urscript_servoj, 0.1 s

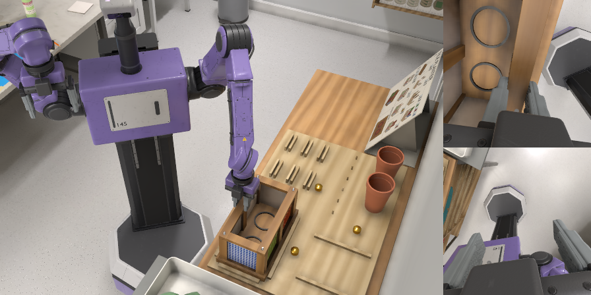R joints 170 28 50 75 41 -159 107, 373 -200 600, 0 0 -100, 0 -100 0, 94. L joints 155 10 -1 120 -5 -40 -21, 433 275 155, 0 0 -100, -62 -78 0, 26. Torso joints 761. Base. Camera 1416 23 1454, -68 13 -72, 20 98 -1
servoj([2.9608, 0.4904, 0.8800, 1.3174, 0.7120, -2.7791, 1.8685]) # right
rq_move(0) # right
servoj([2.7030, 0.1750, -0.0120, 2.1017, -0.0831, -0.7037, -0.3596]) # left
rq_move(186) # left
set_torso([0.761])
set_base([0.000, 0.000, 0.0000])

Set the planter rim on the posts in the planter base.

servoj([2.6997, 0.1749, -0.0123, 2.1011, -0.0841, -0.7006, -0.3602]) # left
rq_move(134) # left
set_base([0.000, 0.000, -0.0003])
